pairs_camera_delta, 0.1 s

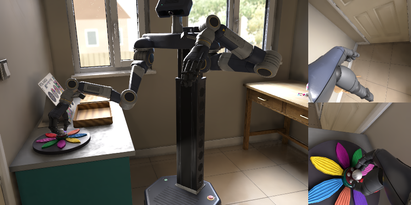R -472 140 1279, 2 96 29, -54 26 -80, 33, tips 15 23 124, 24 71 125, 7 71 125, -10 40 66, -21 39 59. L 149 -88 999, 3 96 28, 61 -24 75, 96, tips 15 12 123, 21 -106 124, 4 -106 125, -13 -107 122, -28 -104 102. Base. Camera 547, -4 -96 -28

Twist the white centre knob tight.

R: position x=+0 y=+1 z=+0 rotation rx=-1.4 ry=-24.3 rz=-7.6 grip=+1 thumb thumb_x=-1 thumb_y=+1 thumb_z=+0 index index_x=+0 index_y=-1 index_z=+0 middle middle_x=+0 middle_y=+0 middle_z=+0 ring ring_x=+0 ring_y=+0 ring_z=+0 little little_x=+0 little_y=+0 little_z=+0 | L: position x=+0 y=+0 z=+0 | base forward=+0 left=+0 turn_left=+0.0
